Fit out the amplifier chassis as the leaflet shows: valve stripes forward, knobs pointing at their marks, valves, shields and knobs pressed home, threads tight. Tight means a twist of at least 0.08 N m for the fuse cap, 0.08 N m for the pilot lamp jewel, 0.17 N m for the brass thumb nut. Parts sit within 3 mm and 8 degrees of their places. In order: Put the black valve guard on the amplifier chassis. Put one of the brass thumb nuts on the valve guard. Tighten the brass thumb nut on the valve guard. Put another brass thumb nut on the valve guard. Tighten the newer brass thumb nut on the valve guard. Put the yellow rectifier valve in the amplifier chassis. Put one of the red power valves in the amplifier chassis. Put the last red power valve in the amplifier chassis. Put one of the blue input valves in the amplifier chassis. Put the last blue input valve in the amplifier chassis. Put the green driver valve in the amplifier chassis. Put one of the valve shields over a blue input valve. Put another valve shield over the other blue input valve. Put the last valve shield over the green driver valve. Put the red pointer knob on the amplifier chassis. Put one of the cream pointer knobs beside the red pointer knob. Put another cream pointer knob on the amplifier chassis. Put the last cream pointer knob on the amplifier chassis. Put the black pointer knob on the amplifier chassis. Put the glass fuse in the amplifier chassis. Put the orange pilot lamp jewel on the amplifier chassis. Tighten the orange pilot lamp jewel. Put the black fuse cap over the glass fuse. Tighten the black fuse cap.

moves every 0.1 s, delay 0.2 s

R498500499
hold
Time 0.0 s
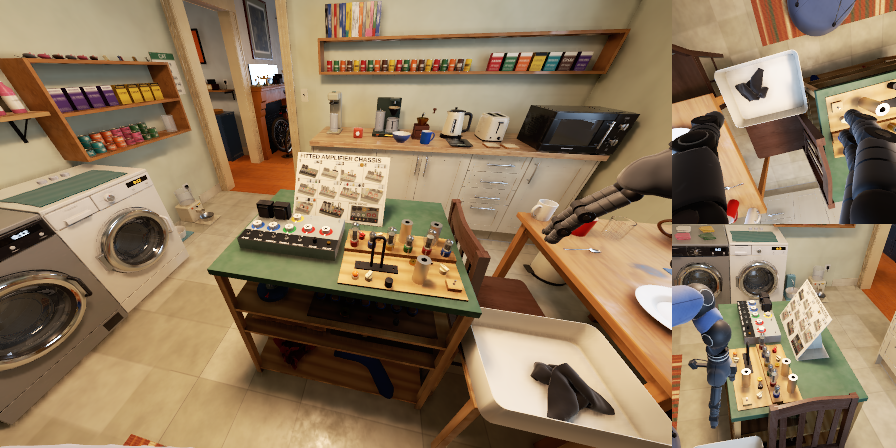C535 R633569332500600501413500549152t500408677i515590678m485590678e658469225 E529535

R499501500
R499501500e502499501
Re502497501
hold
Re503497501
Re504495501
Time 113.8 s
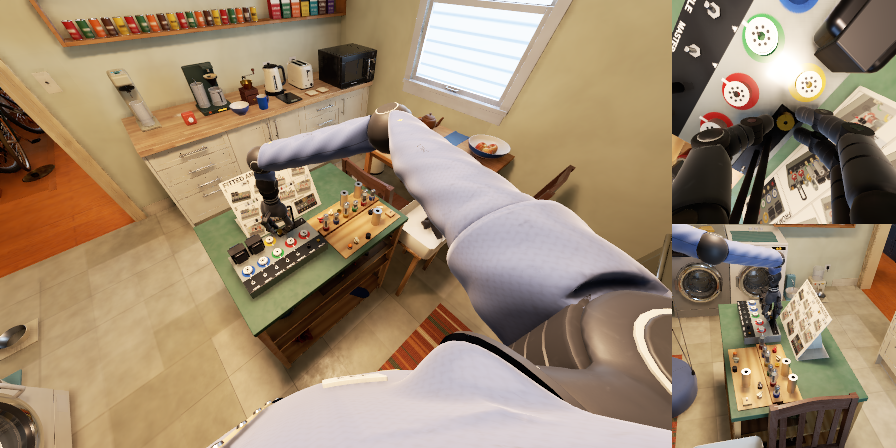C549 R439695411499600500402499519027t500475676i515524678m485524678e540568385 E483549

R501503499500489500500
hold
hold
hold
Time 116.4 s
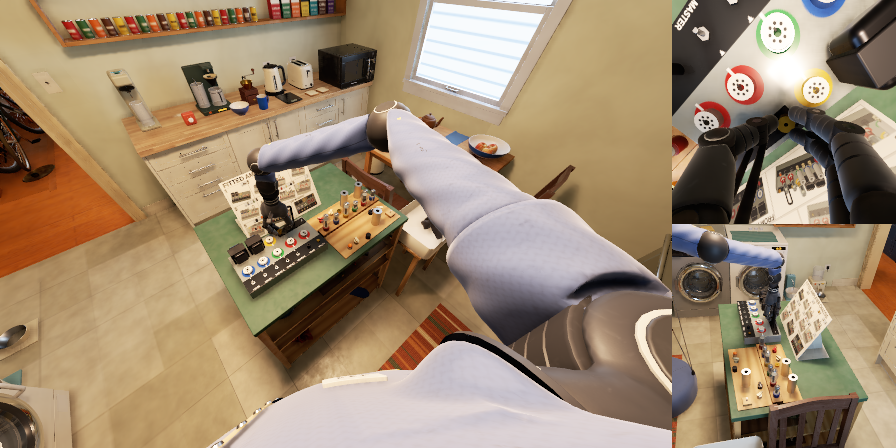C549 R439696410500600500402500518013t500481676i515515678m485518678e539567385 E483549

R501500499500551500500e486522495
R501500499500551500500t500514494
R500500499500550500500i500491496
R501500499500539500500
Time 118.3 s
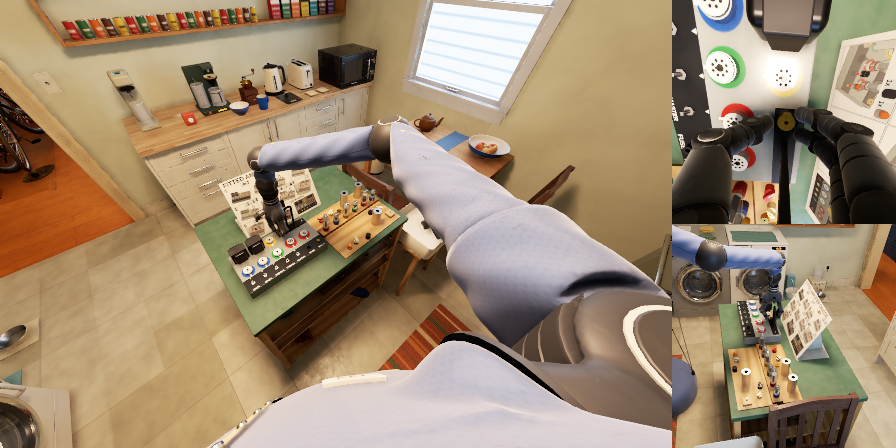C549 R438696410500600500428500570027t500475677i515524678m485524678e541574384 E483549

R501500500501456501500
R502501500500466500500
R502503499500478500500
R501502499500489500500
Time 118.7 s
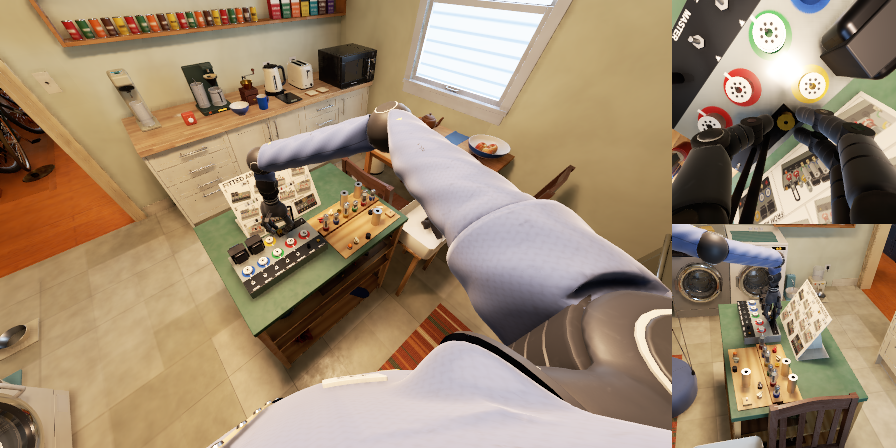C549 R438696411499600501401499511028t500474677i515525678m485525678e540566385 E483549

hold
hold
hold
Rt500505500i500496500m500494500
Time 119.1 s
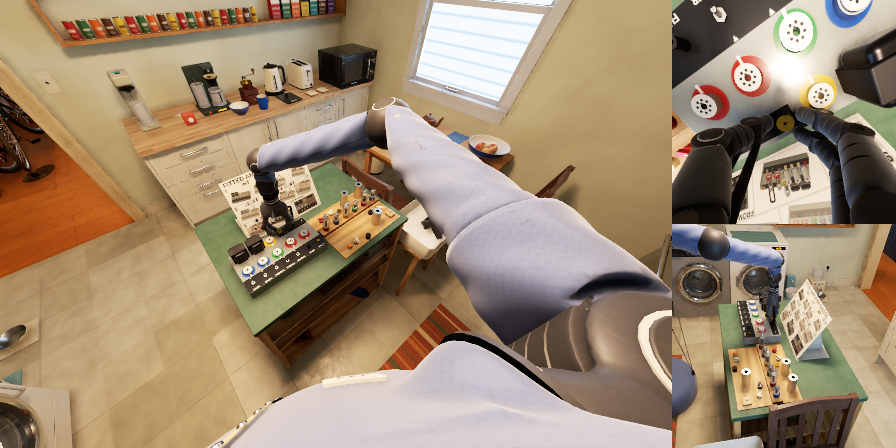C549 R438696411500600500401500489028t500474677i515525678m485525678e538565385 E483549

hold
Rt500505500i500496500m500494500
Rt500505500i500496500m500494500
Rt500500499i500496500m500494500
Rt500499499i500496500m500499499
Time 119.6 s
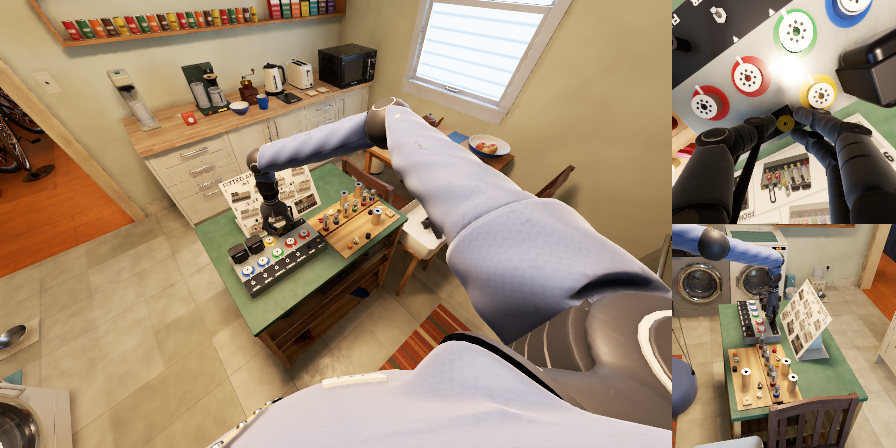C549 R438696411500600500401500490019t500479677i515521678m485519678e538565385 E483549

Rt500499500i500495500m500500499
Rt500501500i500501500m500497499
Rt500506498i500498499m500492498
Rt500509497i500496498m500491497
R502501499500511500500t500509497i500494498m500490497e485508496
R502500498500530500500t500509497i500493498
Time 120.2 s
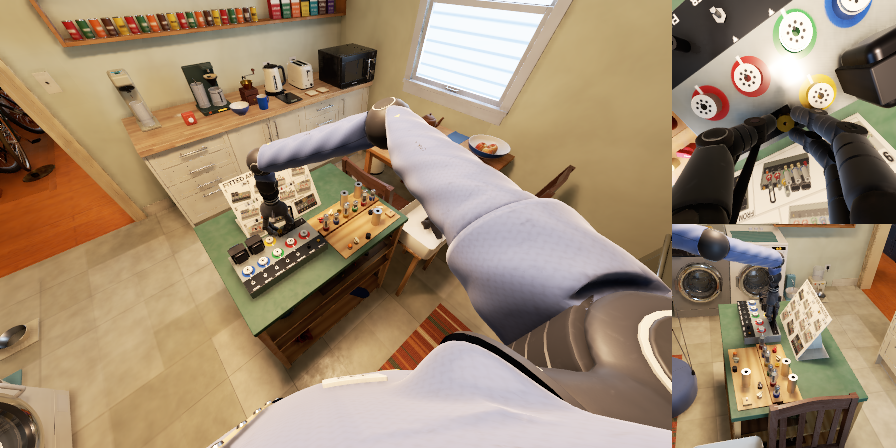C549 R438696411500600500401500490015t500479676i515517678m485517678e538565385 E483549

R502500498500545500500t500509497m500490497
R502501498500550500500t500511496i500493497m500489496e488525496
R501501498500550500500t500512495i500492496m500487495
R501500498500551500500t500513495i500491496
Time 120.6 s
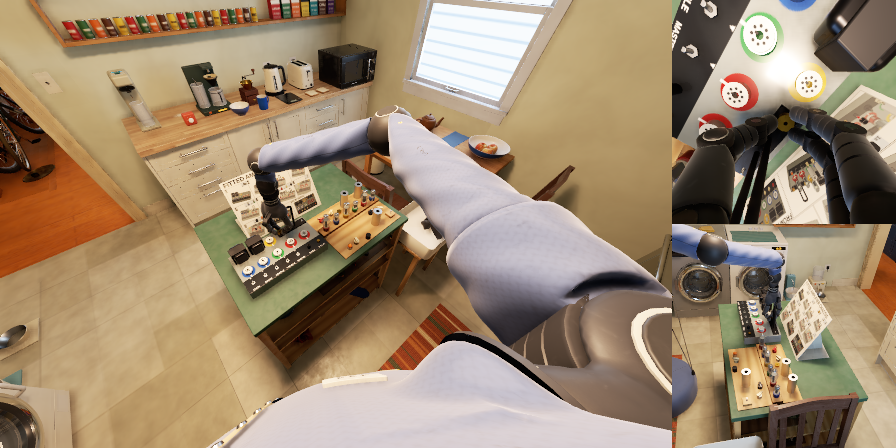C549 R439696410499600500407499536013t500481676i515516678m485517679e540569385 E483549

R501500498499551500500e486522494
R500501498499550500500m500486495
R500501498500539500500
R501501498500520500500
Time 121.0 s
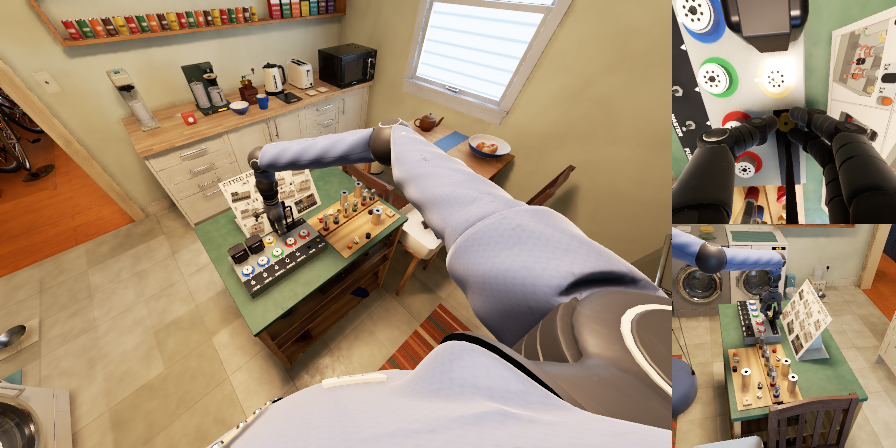C549 R438696410499600500455500589012t500481676i515515677m485516678e542577384 E483549

hold
hold
Rt500510496i500494498m500490496
Rt500503499i500498500m500496499
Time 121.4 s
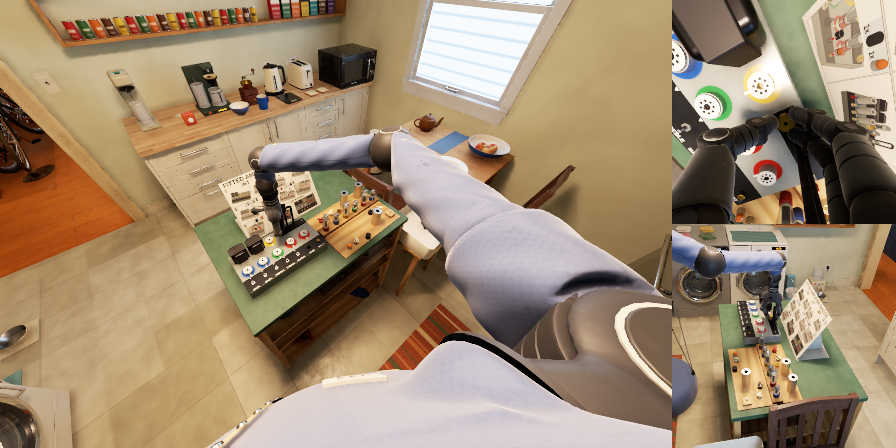C549 R438696410499600500480500598012t500481676i515515677m485516679e543581383 E483549

R501501499500498500500t500499500i500501500m500501500
R502501499500495500500t500498500i500502500m500502500
R502500499500481500500t500497500i500503500m500503500
R503498499501466500500t500496500i500504500m500504500e481488500
R502498499501457500500i500506500m500507499
R503499500500454500500m500505499
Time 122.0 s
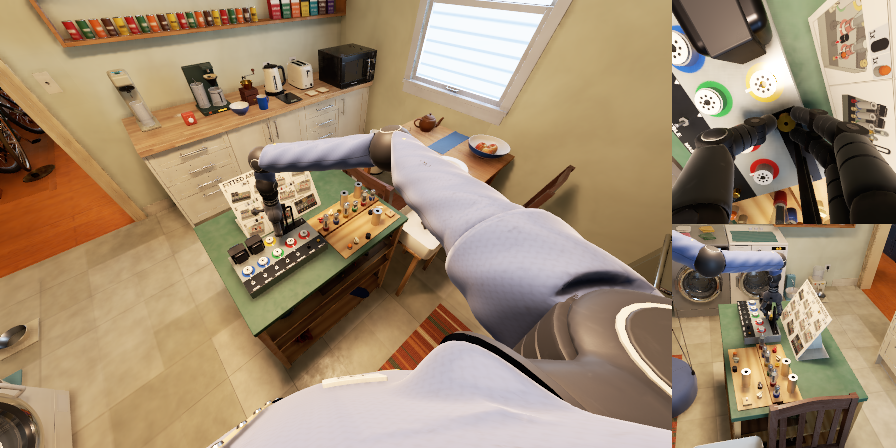C549 R438696410500600500469500595017t500479676i515518677m485519679e542580383 E483549

R502500500500453501500t500499501i500503501e478487500
R503500500500454501500t500499500
R502499500500454500500t500499500
R502500500500456500500e474488498
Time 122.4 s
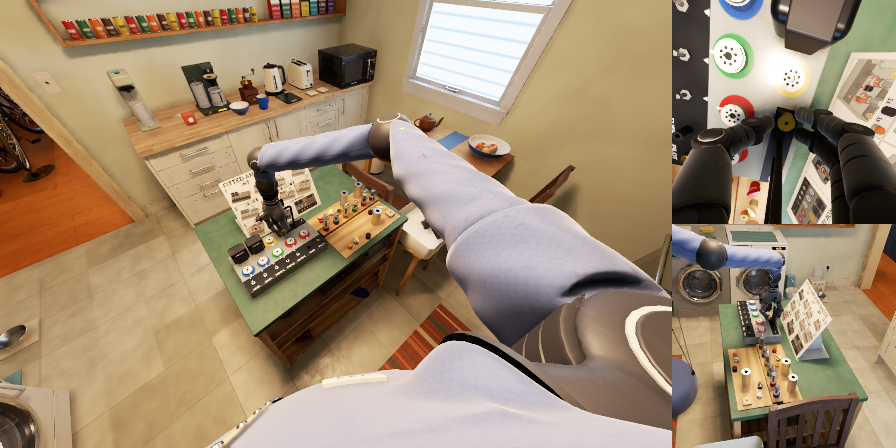C549 R439696410500600500418499557026t500475676i515524677m485525678e541572384 E483549

R501501500500466500500m500499500
R501503500500478500500
R501503499500489500500
hold
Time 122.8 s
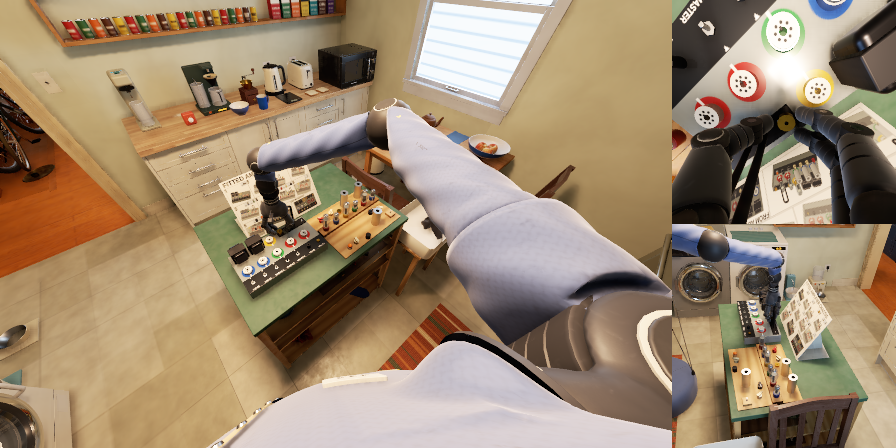C549 R439696410500600500400500500027t500474676i515524678m485525678e539565385 E483549

hold
Rt500504500i500496500m500496500
R502500499i500495500
Rt500505500i500495500m500496500
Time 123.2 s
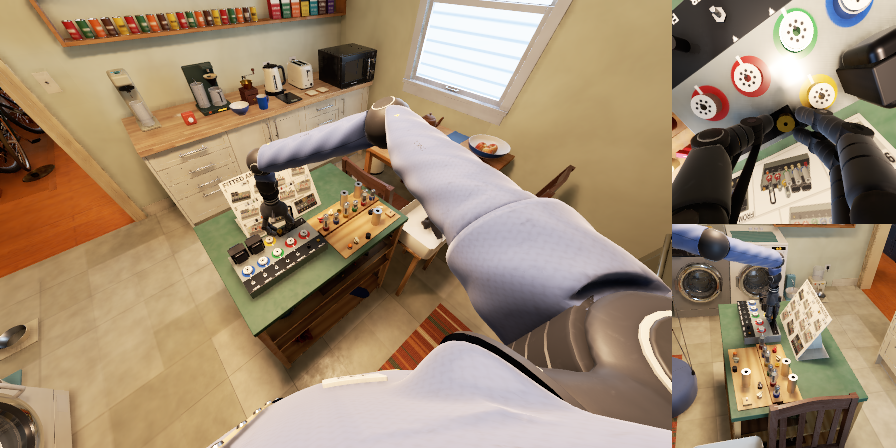C549 R438696410500600500401500490027t500475676i515524678m485524678e538564385 E483549

Rt500505500i500495500m500496500
Rt500505500i500495500m500496500
Rt500499500i500499500m500495500
Rt500505498i500496498m500497499
Rt500516493i500488495m500490495
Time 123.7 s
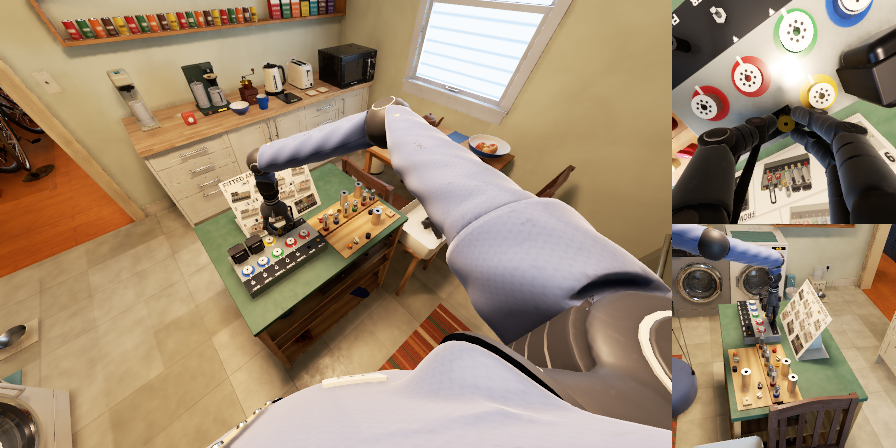C549 R438696411500600500400500490017t500479677i515518679m485518678e538564385 E483549

Rt500524489i500482493m500484493
hold
R501500499500503500500m500484493
R501500499500521500500t500522490m500483493
R501500498500540500500i500484493e489521496
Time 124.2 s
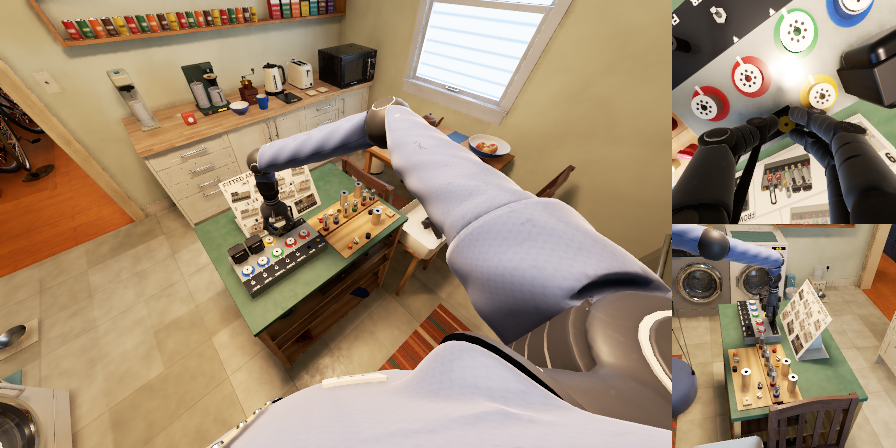C549 R439696410500600500400500490012t500482676i515515677m485517677e538564385 E483549

R501500498500550500500t500524489i500483493m500482493
R501500498500552500500t500525488i500482492m500481492
R500500499500552500500e489523494
R500500499500550500500
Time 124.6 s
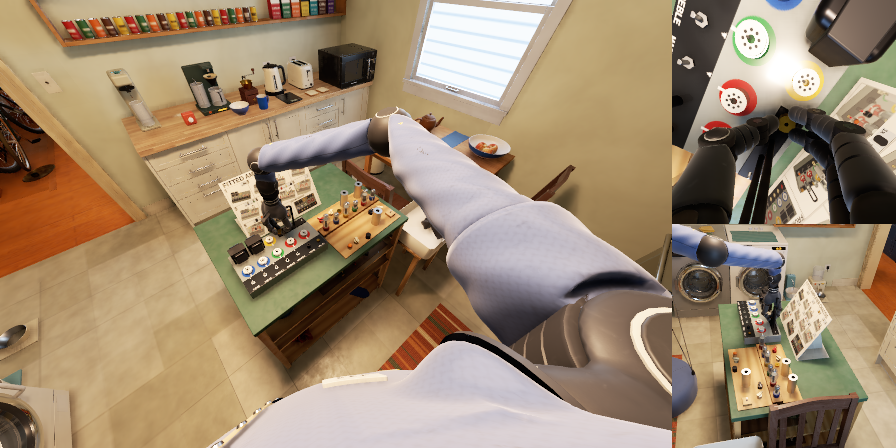C549 R439696410500600500411500545011t500482676i515515677m485517677e540570385 E483549

R501500499500541500500
R501500499500530500500
R502500500500524500500
R502500500500522500500i500486493m500479491e485509496
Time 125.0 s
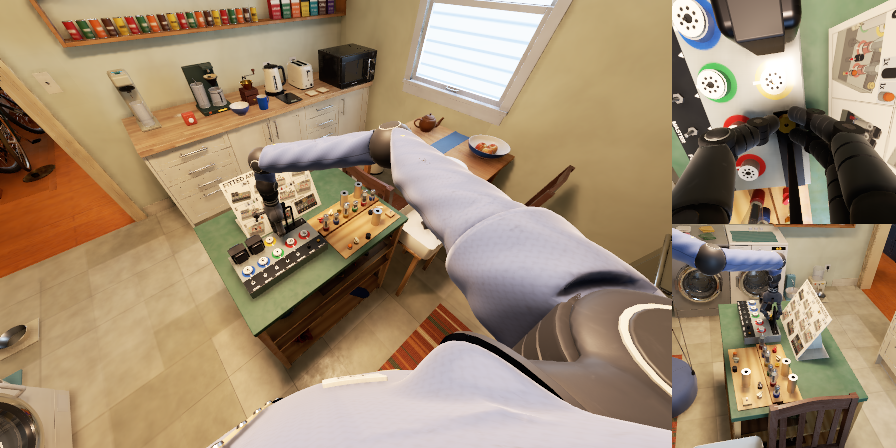C549 R438697410499600500456500590010t500483676i515513677m485518677e542578383 E483549

R503500500500514500500
hold
hold
R503500500500504500500
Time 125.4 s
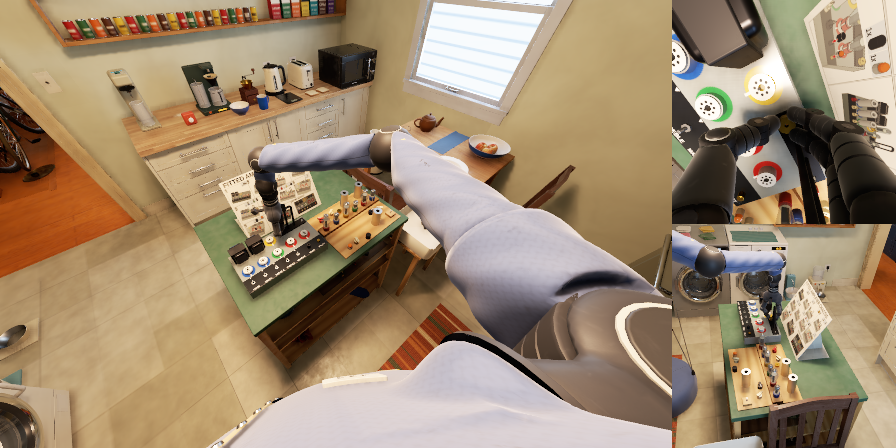C549 R438696410499600500479500598009t500484675i515513677m485518677e543581383 E483549

R503500500500508500500
hold
R504500500501502500500
hold
